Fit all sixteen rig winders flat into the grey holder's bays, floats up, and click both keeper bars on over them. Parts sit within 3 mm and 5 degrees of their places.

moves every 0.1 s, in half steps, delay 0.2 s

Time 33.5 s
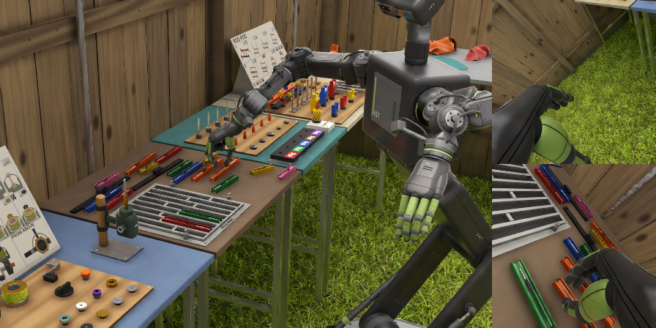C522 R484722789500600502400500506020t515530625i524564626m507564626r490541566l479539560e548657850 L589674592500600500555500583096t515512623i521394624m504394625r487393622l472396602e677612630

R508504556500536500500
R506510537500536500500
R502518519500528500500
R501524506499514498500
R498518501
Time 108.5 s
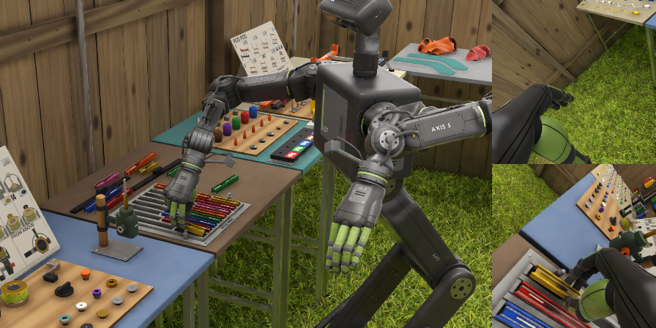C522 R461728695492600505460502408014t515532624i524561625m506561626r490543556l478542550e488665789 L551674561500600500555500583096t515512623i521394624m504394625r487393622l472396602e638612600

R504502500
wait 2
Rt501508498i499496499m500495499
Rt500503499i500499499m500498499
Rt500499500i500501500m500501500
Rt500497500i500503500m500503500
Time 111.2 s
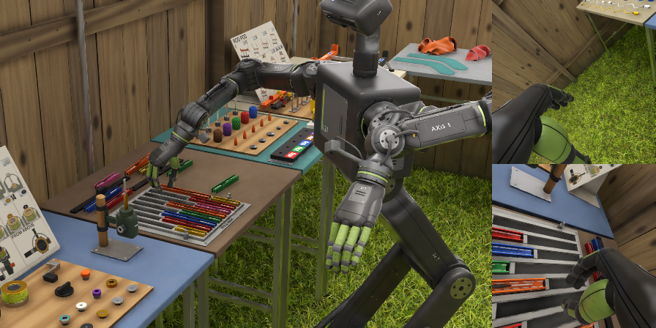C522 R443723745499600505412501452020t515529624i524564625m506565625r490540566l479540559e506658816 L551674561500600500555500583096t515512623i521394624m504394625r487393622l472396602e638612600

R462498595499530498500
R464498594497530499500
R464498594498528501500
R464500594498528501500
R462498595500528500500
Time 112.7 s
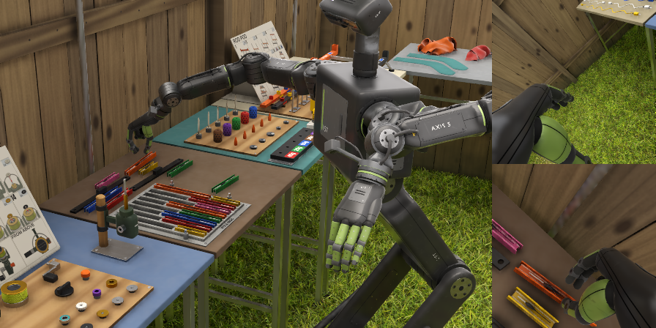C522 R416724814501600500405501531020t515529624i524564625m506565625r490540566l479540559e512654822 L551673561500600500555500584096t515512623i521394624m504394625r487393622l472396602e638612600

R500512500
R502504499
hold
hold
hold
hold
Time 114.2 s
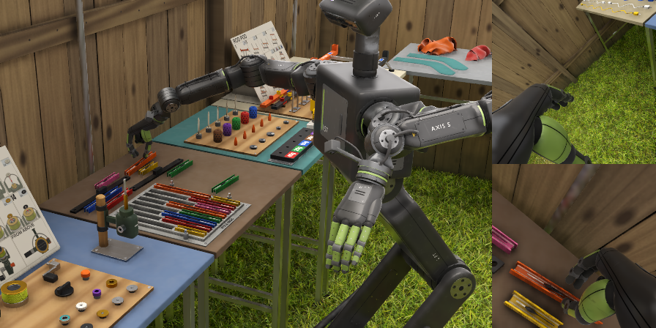C522 R416728814501600499406501535020t515529624i524564625m506565625r490540566l479540559e510656820 L551673561500600500555500583096t515512623i521394624m504394625r487393622l472396602e638612600

R502520499501498502500
R503514501
hold
hold
hold
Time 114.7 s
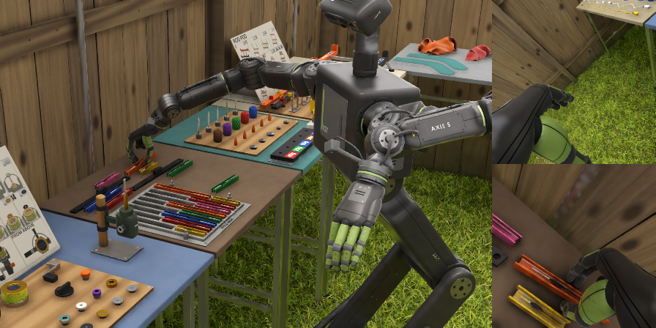C522 R416733814501600500406501534028t515525624i524568625m506569625r490540566l479540559e510658820 L551673561500600500555500583096t515512623i521394624m504394625r487393622l472396602e638612600

Rt500505500i500495500m500495500
hold
Rt500505500i500495500m500495500
R500498500t500504500i500495500m500495500
Rt500504500i500495500m500495500
Rt500499500i500495500m500495500
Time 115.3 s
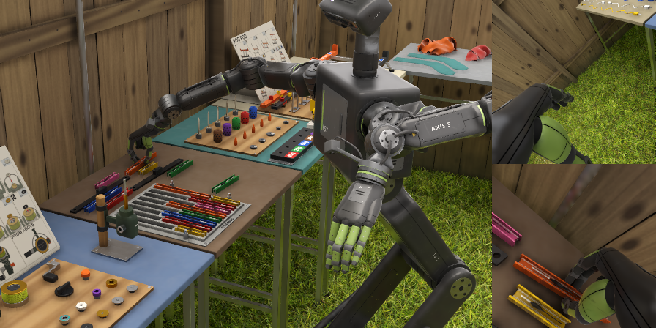C522 R416733814501600500406501534019t515530624i524564625m506564625r490540566l479540559e510658820 L551673561500600500555500583096t515512623i521394624m504394625r487393622l472396602e638612600

Rt500504499i499499499m500499499
Rt501509497i499498498m500499498r500500498l500500498
Rt501514496i499497498m500497498r500500497
Ri499495499l500500497
R500484500t501510497m500495498r500500497
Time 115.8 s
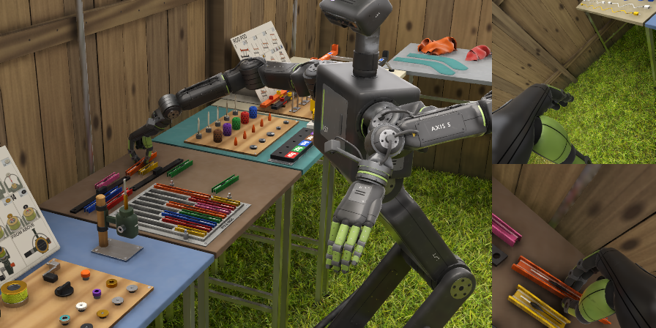C522 R416733814501600500406501535015t515531624i524561625m506561625r490540566l479540559e510658820 L551673561500600500555500583096t515512623i521394624m504394625r487393622l472396602e638612600

R500460500r500500497l501501498
R502448495500494500500i499494498r500500497l501501498
R504454485502480499500
R505464469502470499500r500500497l500500498
R508474450500468500500
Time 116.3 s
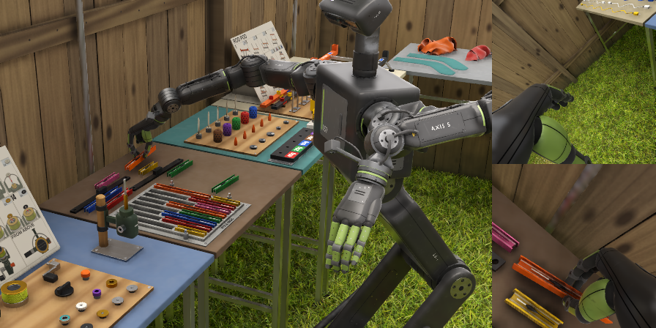C522 R416727814501600500406501533014t515533624i523561626m506561625r490540561l479540555e511656821 L551673561500600500555500583096t515512623i521394624m504394625r487393622l472396602e638612600

R511482429500466500500r500501497l500500498
R512492413500466500500
R514496403500466500500
R515500400500468500500r499501499l500501499
R517500399500468500500e483500488
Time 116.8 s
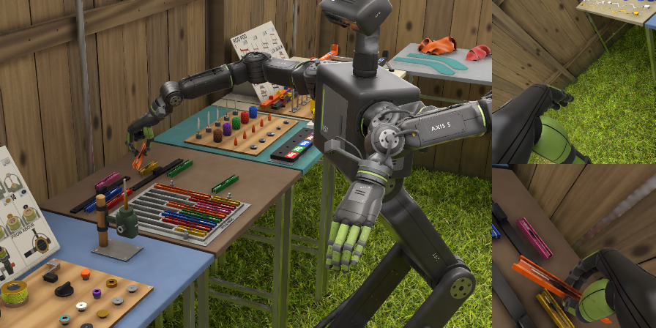C522 R419721799501600501400501504014t515532624i523561625m506561625r491541557l479541552e513654822 L551673561500600500555500583096t515512623i521394624m504394625r487393622l472396602e638612600

R517500399502468499500e479500483
R515496400500468500500r500502499e478504481
R515498400500466500500e474508477
R514500403500466500500e469508472
R516498402500468500500
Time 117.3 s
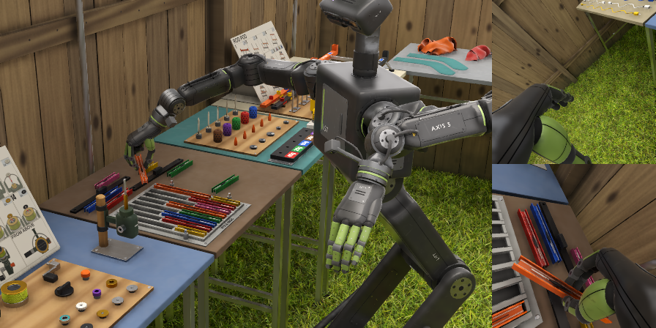C522 R423721771500600502404501473014t515532624i523561625m506561625r490542556l478542551e508655818 L551673561500600500555500584096t515512623i521394624m504394625r487393622l472396602e638612600

R516498402500468500500
R515498400500468500500
R516500402500468500500
R516498402500468500500
R517498404500468500500e464502451
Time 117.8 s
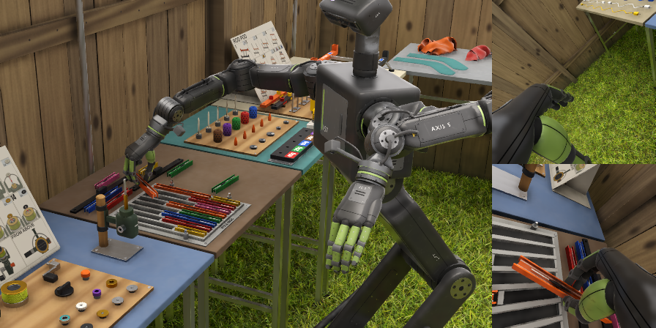C522 R426721745499600503416501445014t515532624i523561625m506561625r490543556l478542551e500658810 L551674561500600500555500583096t515512623i521394624m504394625r487393622l472396602e638612600

R516498402498468501500
R514498412498468501500
R514498425500468500500
R510502445501468502500
R505508464499468503500
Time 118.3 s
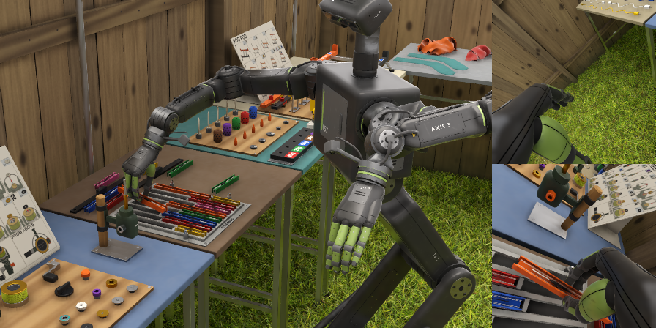C522 R430721718499600502437501422014t515532624i523561625m506561625r490543556l478542551e490660797 L551674561500600500555500584096t515512623i521394624m504394625r487393622l472396602e638612600

R503518483498474501500
R503526497
R501524502500498500500
hold
hold
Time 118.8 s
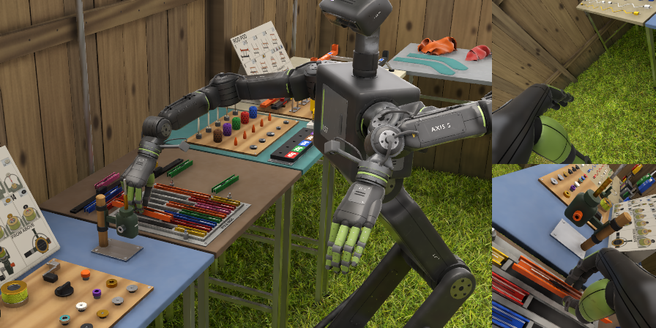C522 R432725709497600502458501409014t515532624i523561625m506561625r490543556l478542551e487664789 L550674561500600500555500583096t515512623i521394624m504394625r487393622l472396602e638612600

hold
hold
R502498504
R503498505
hold
hold
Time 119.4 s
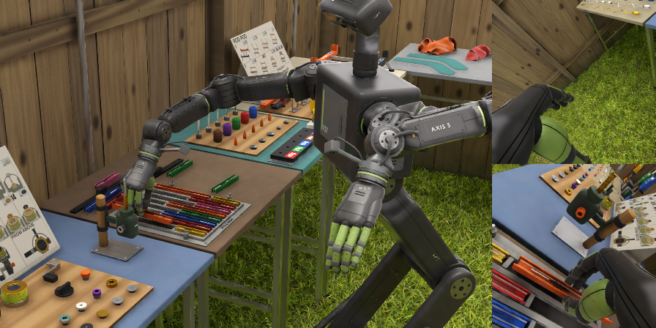C522 R432726709497600502457501410014t515532624i523561625m506561625r490543556l478542551e487664789 L551674561500600500555500583096t515512623i521394624m504394625r487393622l472396602e638612600

hold
R503506501
R504514498499500498500
R504516498
R503512501
R505510502
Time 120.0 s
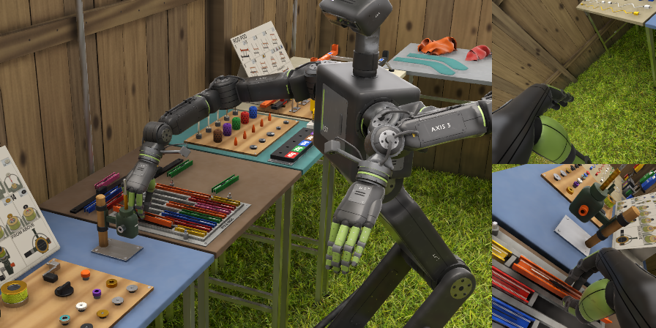C522 R432729709498600502457501410014t515532624i523561625m506561625r490543556l478542551e487665789 L551674561500600500555500583096t515512623i521394624m504394625r487393622l472396602e638612600

R506508499
R506502499
hold
R503498501
hold
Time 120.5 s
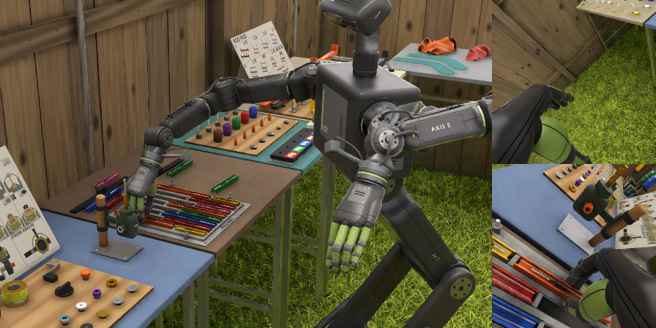C522 R433731708498600502457501410014t515532624i523561625m506561625r490543556l478542551e488666788 L550674561500600500555500583096t515512623i521394624m504394625r487393622l472396602e638612600

Rt501507498i500496499m499496499
Rt500502500i500499500m500499500
Rt500499500i500501500m500501500
Rt500499500i500502500m501502500
hold
Rm500501500
R501494502i500501500r500499501l500500501
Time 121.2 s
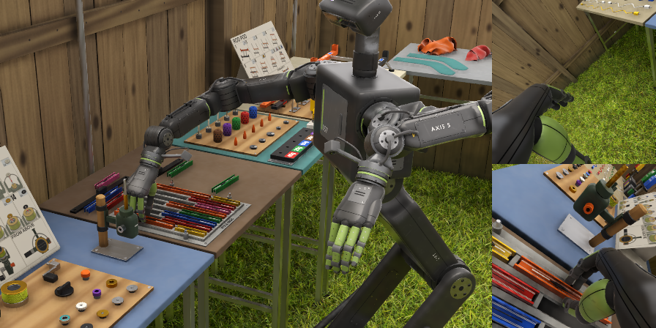C522 R433731708498600502457501410018t514530624i524563625m507563625r490543556l478542551e488666788 L550674561500600500555500583096t515512623i521394624m504394625r487393622l472396602e638612600

R501474502t501499500r500498504
R500456504500504500500m500501500l501498505
R501456513500516500500r500499506l500499503e503472521
R505468524499530498500l501497504e506474528
R509482544499538498500r500500504l501498503
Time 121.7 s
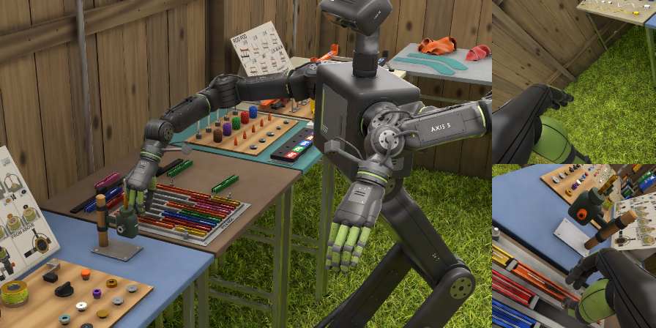C522 R433725709498600502455501411019t515530624i524564625m506564625r490541560l479540554e488664790 L551674561500600500555500583096t515512623i521394624m504394625r487393622l472396602e638612600

R512494563500538500500
R514498582500538500500r500500502
R516500596499538498500l500501501
R518500604497540499500r500499501
R518498604500540500500
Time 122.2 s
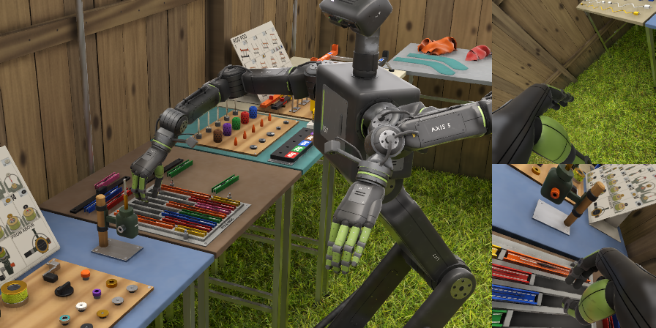C522 R436722724499600502427501431019t515530624i524564625m506564625r490541565l479538558e493660801 L551674561500600500555500583096t515512623i521394624m504394625r487393622l472396602e638612600

R519498602500538500500r500500501l500500501
R518498600500538500500
R517500602499538498500
R516500601499538498500
R516498601500538500500
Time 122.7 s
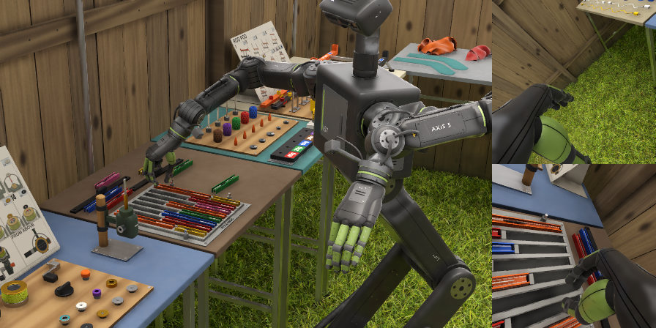C522 R441722752500600502407500463019t515530624i524564625m506564625r490540566l479539559e508657819 L551674561500600500555500583096t515512623i521394624m504394625r487393622l472396602e638612600

R517500602502538499500
R518500600500538500500
R516498601500538500500
R516498601500538500500
R516498601499538498500
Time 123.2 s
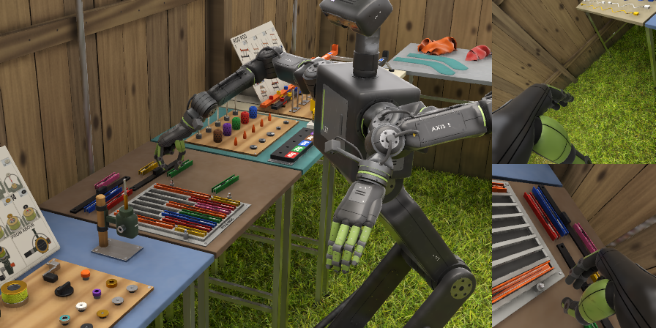C522 R446722780500600501400500498019t515530624i524564625m506564625r490540566l479539559e523651829 L551673561500600500555500583096t515512623i521394624m504394625r487393622l472396602e638612600

R514500586499538498500
R510500568502538499500
R507508548502538499500
R505514529500536500500
R501522513500522500500
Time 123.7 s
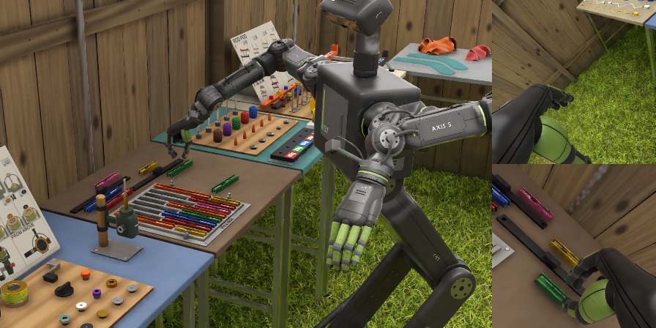C522 R450722803501600501406501534019t515530624i524564625m506564625r490540566l479539559e533646833 L551673561500600500555500583096t515512623i521394624m504394625r487393622l472396602e638612600

R499522503
R499514498
hold
hold
hold
